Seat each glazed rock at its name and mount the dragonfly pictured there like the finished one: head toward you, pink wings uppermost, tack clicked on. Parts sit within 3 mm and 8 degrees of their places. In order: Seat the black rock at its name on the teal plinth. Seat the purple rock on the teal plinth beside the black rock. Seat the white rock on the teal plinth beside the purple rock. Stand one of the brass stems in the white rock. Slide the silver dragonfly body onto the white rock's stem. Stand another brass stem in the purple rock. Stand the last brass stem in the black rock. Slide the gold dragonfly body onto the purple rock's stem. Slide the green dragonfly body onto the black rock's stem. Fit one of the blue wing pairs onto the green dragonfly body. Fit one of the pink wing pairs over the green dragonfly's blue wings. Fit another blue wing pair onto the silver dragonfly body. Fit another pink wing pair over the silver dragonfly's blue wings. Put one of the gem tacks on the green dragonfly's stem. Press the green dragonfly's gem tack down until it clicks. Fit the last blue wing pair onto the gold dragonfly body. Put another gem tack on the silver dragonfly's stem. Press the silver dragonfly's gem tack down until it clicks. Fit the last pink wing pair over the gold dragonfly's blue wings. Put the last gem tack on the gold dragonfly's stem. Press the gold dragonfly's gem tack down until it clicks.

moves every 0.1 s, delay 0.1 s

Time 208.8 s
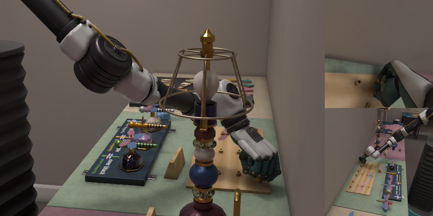C518 R556631505500600500577500437002t518534606i518558608m507544567r490540559l479540553e465554490

R498492500
R497487500
R489483502500499500500m500501498r500501499l500501499
R479483505500498500500
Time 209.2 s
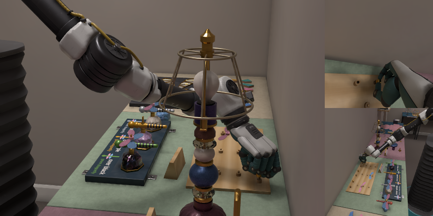C518 R556628505500600500577500437002t518534606i518558608m507544564r490541557l478541552e466553488

R467482508500497500500
R458481510500496500500m500501499r499501499
R451481511500495500500
R447481512500495501500
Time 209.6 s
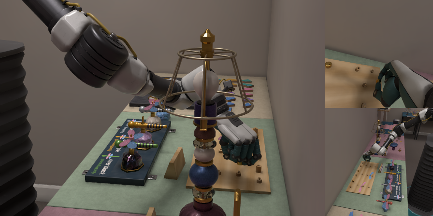C518 R539620509501600500581499441003t518534606i518558608m507545562r490542556l478542551e465543468

R446482513500495501500
R446482514500495501500
R446483514500495501500
R447483513500495501500
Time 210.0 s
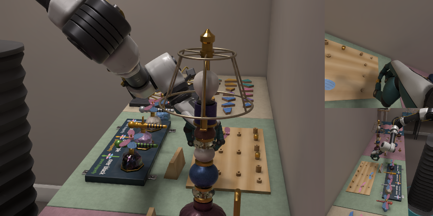C518 R518613514501600500585499447003t518534606i518558608m507545562r490542556l478542551e468528460

R446484513500495501500
R446485514500495501500
R448486514500496501500
R450487513500496501500
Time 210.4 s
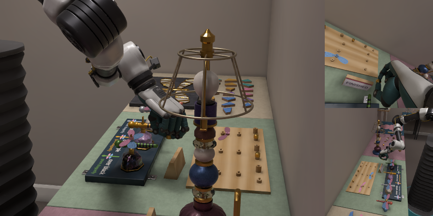C518 R499608518500600500588500452003t518534606i518558608m507545562r490542556l478542551e466528457

R455489512500496500500
R459492511500496500500
R468496510500497500500
R478500508500498500500
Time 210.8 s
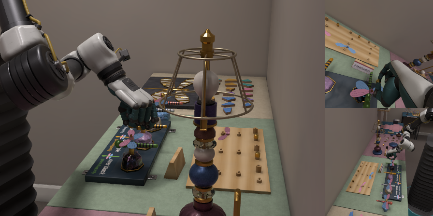C518 R480604522500600500590500457003t518534606i518558608m507545562r490542556l478542551e433557456

R488502505
R495501503499499500500
hold
R499499501500500500500
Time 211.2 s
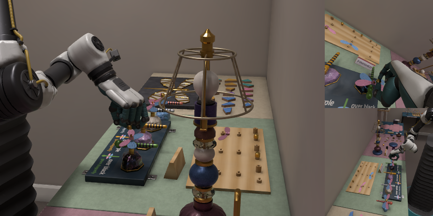C518 R477604523500600500591500459003t518534606i518558608m507545562r490542556l478542551e426561459

hold
hold
hold
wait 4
R500500503
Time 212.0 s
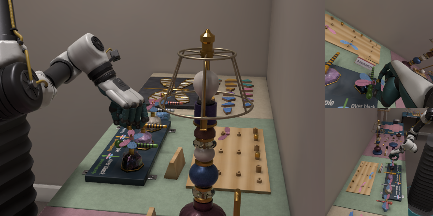C518 R477604523500600500591500458003t518534606i518558608m507545562r490542556l478542551e426561458

hold
hold
hold
R500504502
R501509502499500500500
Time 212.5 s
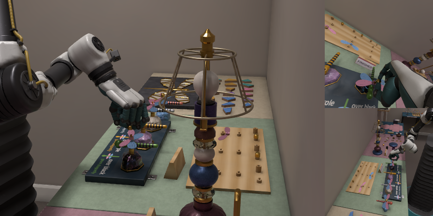C518 R477605524500600500591500458003t518534606i518558608m507545562r490542556l478542551e426561459

R501509502t500503499i501493496r500501499
R500506502
R499505502
R499504502
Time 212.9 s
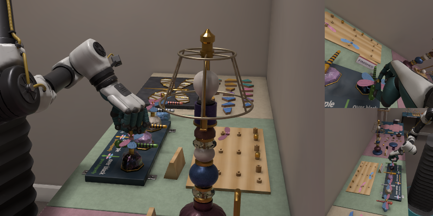C518 R478609524500600499591500458003t518534606i518558608m507545562r490543556l478542551e423563461

hold
hold
hold
Rt500502499i501497498
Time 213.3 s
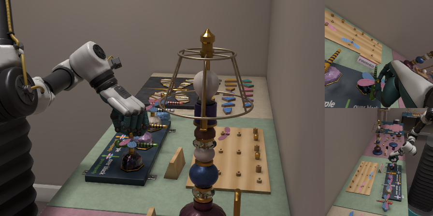C518 R478610524500600499591500458003t518534606i518558608m507545562r490543556l478542551e423563461

Rt501500500i500499500
Rt500498500i500502500
Rt500495501i499504500
Rt499495500i499504500
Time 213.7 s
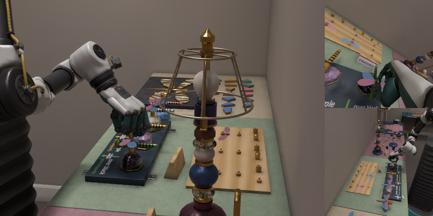C518 R478610524500600499591500458007t518531607i518560608m507545562r490543556l478542551e423563461

Ri500504500m500500501r500500501
Rt500500499m500499505r500499502l500500503
Rt500501500m500499506r500498506l501498505
Rm500500506r500499504l501497504
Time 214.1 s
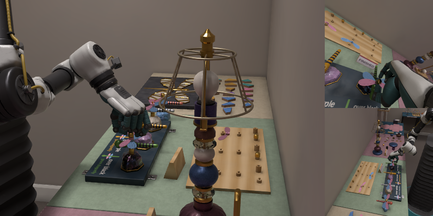C518 R478610524500600499591500458010t517529606i518564608m507544567r490542558l478541554e423563461

Rm500500506r500497504l501498504
Rm500499505r500498503l500499504
Rm500499504r500499503
hold
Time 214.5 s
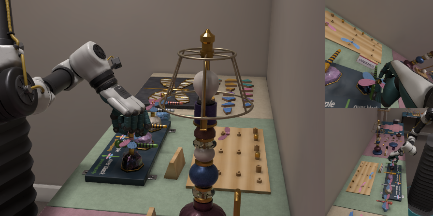C518 R478610524500600499591500458010t517529607i518564608m507543573r490539564l478539559e423563461

Rr500500502
R499495501r500500502
R499492501r500501501
R499491501r500501501
R499493500
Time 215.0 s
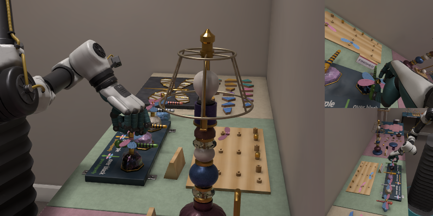C518 R478608524500600500591500458010t517529607i518564608m507544574r490540566l478539559e424563460

R499495500501500499500
hold
R499499502500500500500
Rt500505500i500494500
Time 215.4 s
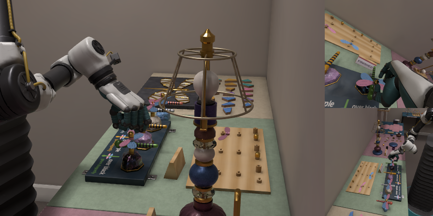C518 R477607524501600501591500458010t517529607i518564608m507544574r490540566l478539559e424562459

hold
Ri500494500
Rt500502500i501494500
Rt500502500i501494500
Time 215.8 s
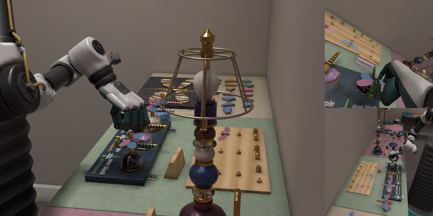C518 R477607524500600500591500458002t517534607i518558608m507544574r490540566l478539559e424562459

Ri501494499
Rt500503499
Rt500503499
Rt500504500
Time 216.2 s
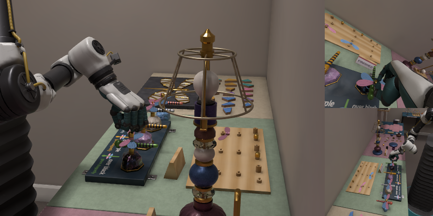C518 R477607524500600500591500458000t517536606i519551608m507544574r490540566l478539559e424562459

R500501501t500504500
R500503501t500504500
R499505501t500500499
R499507501t502510494i502490494m500500499r500500499l501500499
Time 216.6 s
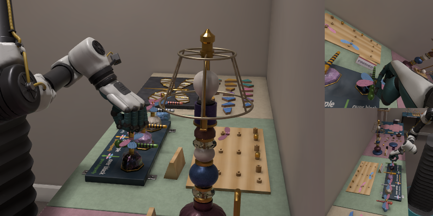C518 R478607524501600500591500458000t517540606i519552607m507544574r490540566l478539559e424562460

Rt503519487i504482487m500500497r500500497l501500497
Rt505525481i506477481
Ri506478482m500500497r500500497
Rm500500497r500500497l501501498
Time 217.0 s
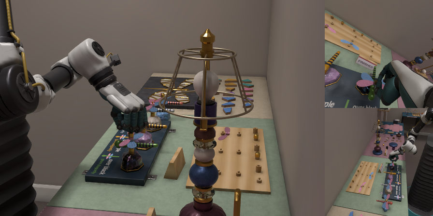C518 R478607524501600500591499458000t517540605i520550606m507544571r490540563l479539557e424562460

Rm500500497l501501498
Rm500500497r500500497l500501498
R498507501m500500497r500500497l500500498
R497509500m500500497l500500498
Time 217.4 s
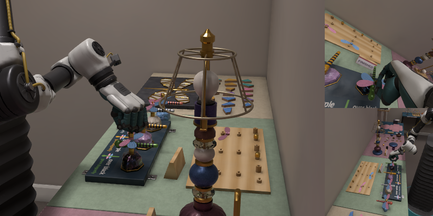C518 R478607524501600500591499458000t517541605i520551606m507544567r490540560l479540554e424562460

R496512500m500500497r500501497l500501498
R496515499m500500497l500501498
R496515499t505524482m500501498
Rr500501499l500501499
